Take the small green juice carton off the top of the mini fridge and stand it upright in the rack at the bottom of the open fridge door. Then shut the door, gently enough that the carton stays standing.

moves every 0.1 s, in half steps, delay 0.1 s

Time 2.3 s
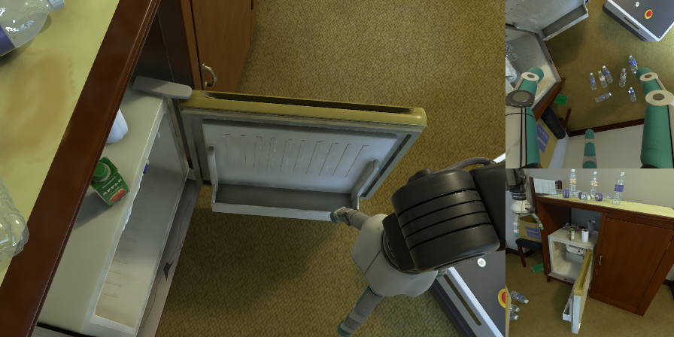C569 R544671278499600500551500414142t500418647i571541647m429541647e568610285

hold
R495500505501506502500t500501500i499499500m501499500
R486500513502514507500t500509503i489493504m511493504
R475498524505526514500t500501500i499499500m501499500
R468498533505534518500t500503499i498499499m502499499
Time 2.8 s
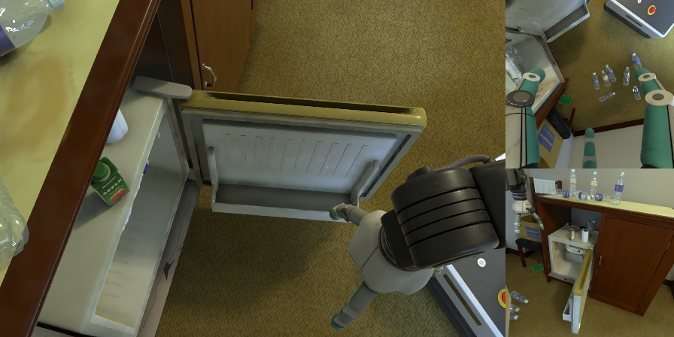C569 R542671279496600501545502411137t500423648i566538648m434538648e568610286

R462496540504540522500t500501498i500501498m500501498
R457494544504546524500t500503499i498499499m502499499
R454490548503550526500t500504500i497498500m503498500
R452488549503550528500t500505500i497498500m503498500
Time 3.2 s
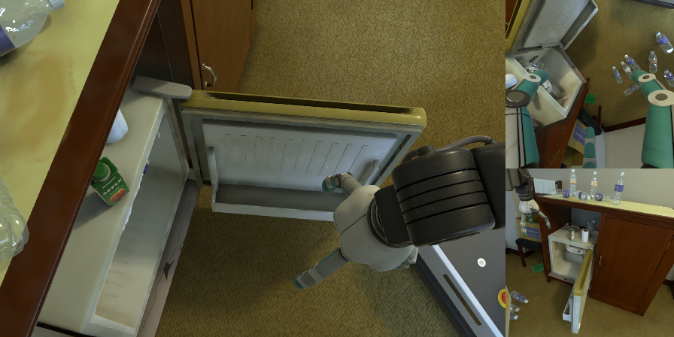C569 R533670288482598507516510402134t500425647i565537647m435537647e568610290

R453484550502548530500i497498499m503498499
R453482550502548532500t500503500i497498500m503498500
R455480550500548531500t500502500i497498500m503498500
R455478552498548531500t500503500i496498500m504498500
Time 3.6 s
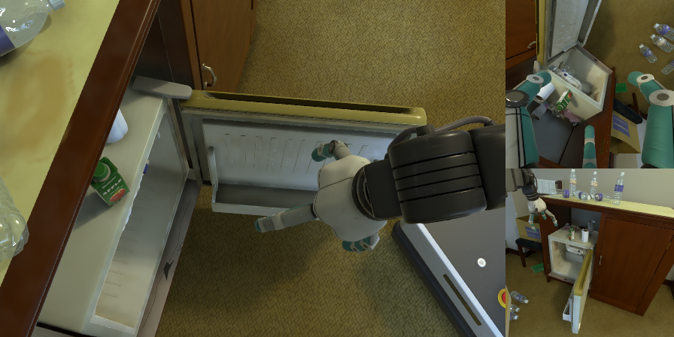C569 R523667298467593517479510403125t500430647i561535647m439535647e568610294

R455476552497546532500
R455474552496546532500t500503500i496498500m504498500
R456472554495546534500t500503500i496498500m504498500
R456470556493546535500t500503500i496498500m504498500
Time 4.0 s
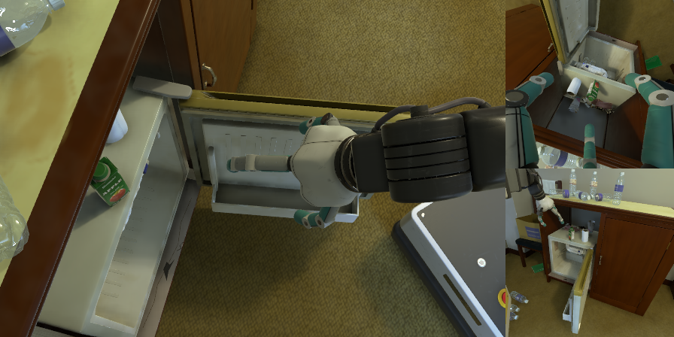C569 R513662309454585527447499415116t500433647i557533647m443533647e566610297

R458468555493544535500t500505500i496498500m504498500
R459468553493542535500t500503500i496498500m504498500
R462470550493538533500t500506500i496497500m504498500
R468472543492532531500t500503500i496497500m504497500
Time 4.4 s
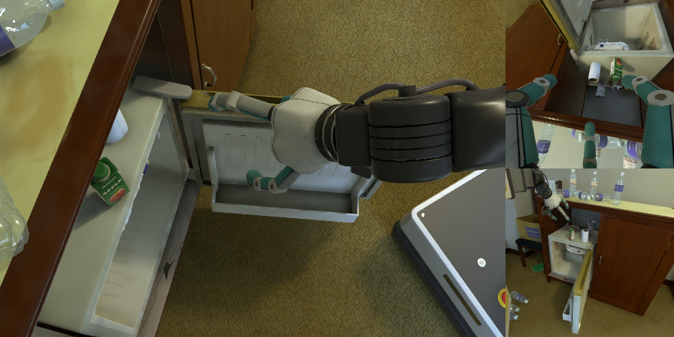C569 R504655321445574538427479435106t500438647i552530647m448530647e563610301

R476476535493526525500t500505500i496497500m504497500
R483482526495520519500t500502500i496498500m504497500
R487488517497512512500t500503500i496498500m504498500
Rt500503500
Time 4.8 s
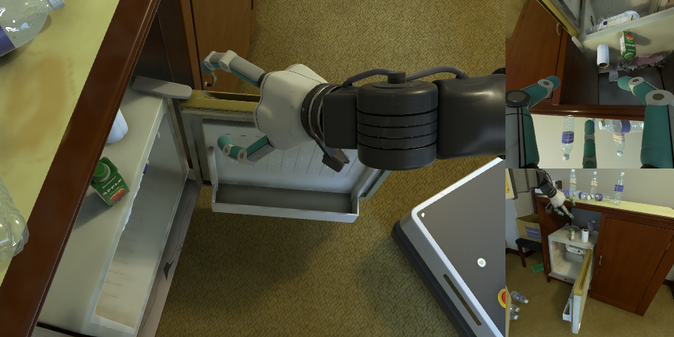C569 R499651328441567544422464450096t500442647i548527647m452527647e561610304

Rt500504500
Rt500504500
Rt500506500i490494499m510494499
R500502500t500499500i500501500m501500500
R500510500t500503500i497499500m503498500e500510500
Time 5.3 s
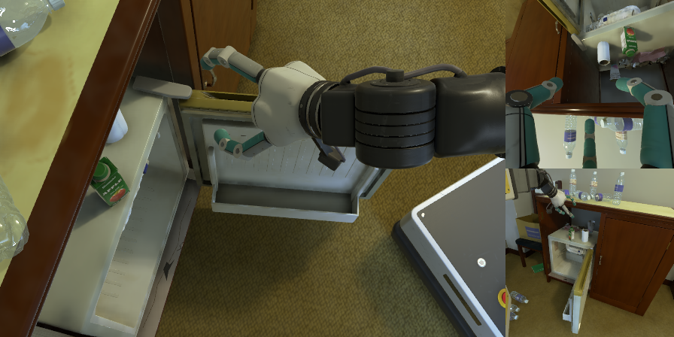C569 R499650328440566545422463451087t500448647i544525647m456525647e560610304

R500522500t500499500i505503500m495503500e500524500
R500536500e502536501
R500544500e500542500
R500554500t500499500e498546501
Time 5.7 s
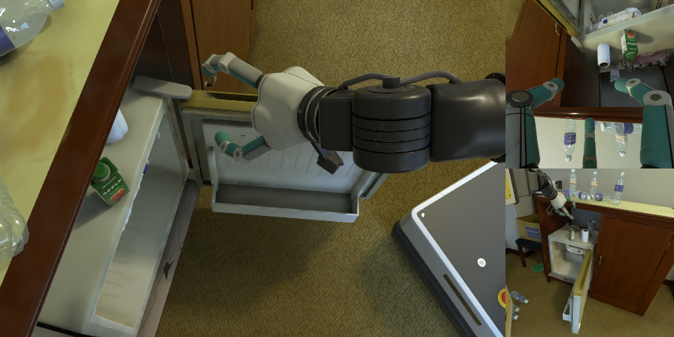C569 R499654328440567545422463451087t500448647i544526646m456526646e560613304

R500560500e495546503
R500558500e497546503
R500552500e500546500
R500554500e500546500
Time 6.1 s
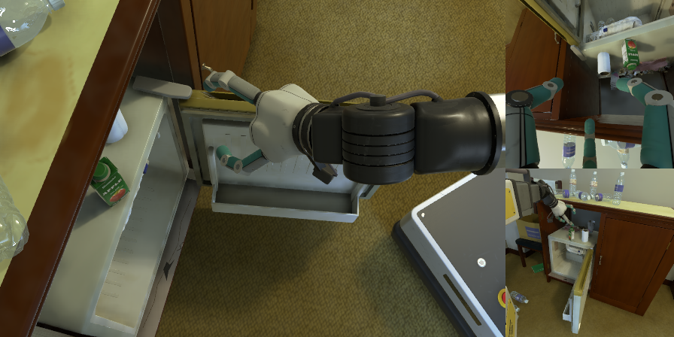C569 R499665328441568544421463451089t500447647i545526646m455526646e560623305

R500554500e500546500
R500552500e500546500
R500554500e500546500
R500554500e500546500
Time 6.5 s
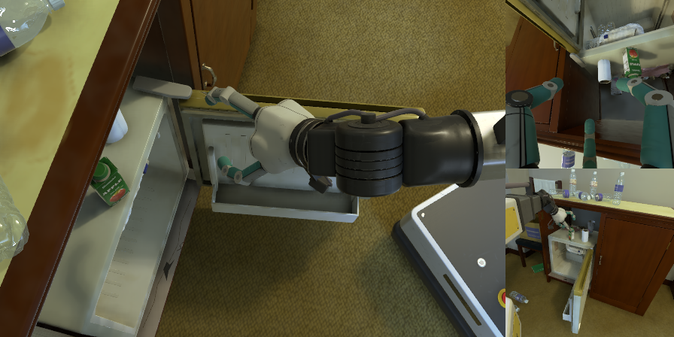C569 R499675328441568544421463451089t500447647i545526646m455526646e560633305

R500552500e500546500
R500552500e500546500
R500554500e500546500
R500552500e500546500
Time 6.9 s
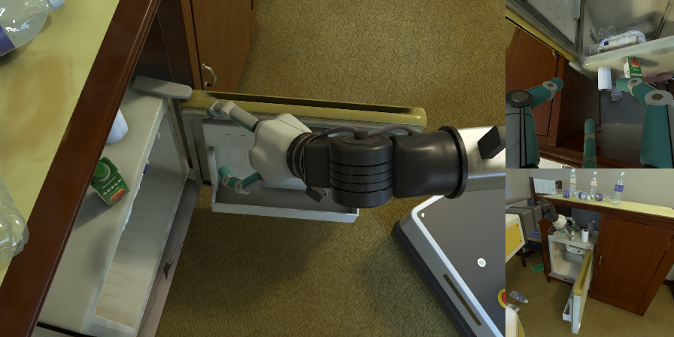C569 R499685328441568544421463451089t500447647i545526646m455526646e560643305

R500552500e500546500
R500554500e500546500
R500552500e500546500
R500544500e502546499
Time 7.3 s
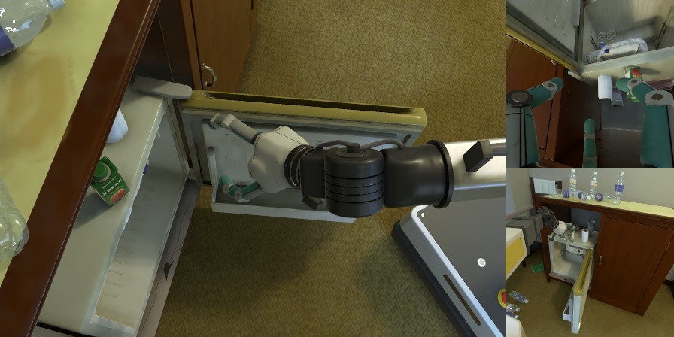C569 R499695328441568544421463451089t500447647i545526646m455526646e560653305

R500532500e505540497
R500518500e502522499
R500506500e500508500
hold
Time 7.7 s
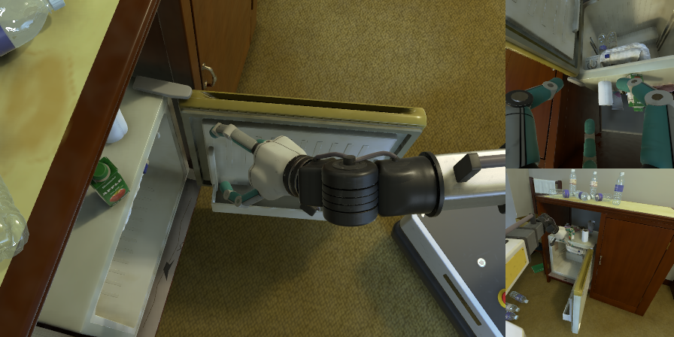C569 R499702328440566545422463450089t500447647i545526646m455526646e560661304

hold
R487500494t500501500i499499500m501500500
R470500490
R453500483502502501500
R444498479
